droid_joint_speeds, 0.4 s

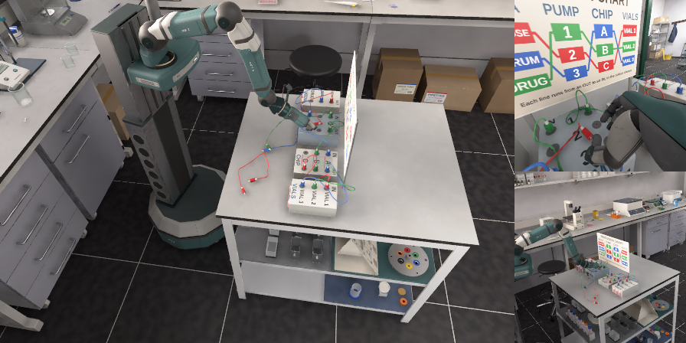R joints -8 65 99 -40 60, 695 124 99, 42 58 -70, 81 -59 -1, 15, tips 17 26 106, 17 68 108, 7 43 74. Torso joints 822. Base. Camera 1007 -1030 1173, -30 58 -76, 91 41 -5

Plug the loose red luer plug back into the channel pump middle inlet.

[-0.10, -0.02, -0.09, 0.09, -0.02, 0.86, 0.000, 0.000, -0.001, 0.001, -0.004, 0.003, -0.003, 0.000, 0.000, 0.000, 0.000, 0.000, 0.000]
